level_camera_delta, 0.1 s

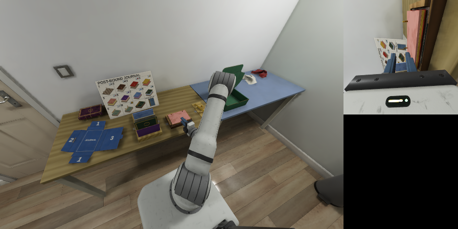R 81 663 569, -48 13 87, 7 99 -11, 23. Base. Camera 758, 0 73 69, 100 0 0

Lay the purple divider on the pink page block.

R478464488503470494500 B500500500
